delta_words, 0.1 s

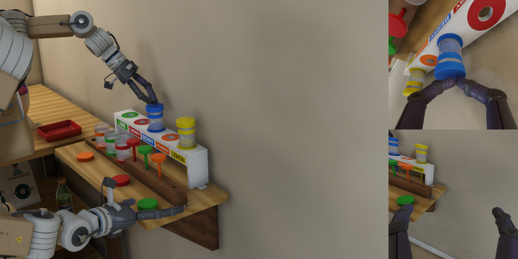R -121 629 1145, 63 21 75, 78 -16 -61, 126, tips 0 -74 146, 0 74 147. L -148 545 1648, 64 77 -10, 18 -2 98, 0, tips 0 12 143, 0 -4 141. Base. Camera 741, -2 36 93, 100 4 0

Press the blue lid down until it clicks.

R away 1 L left 2 up 18 near 4 tipnear 1 cw 1 tipleft 1 open 14t500512502i500483503 B500500500
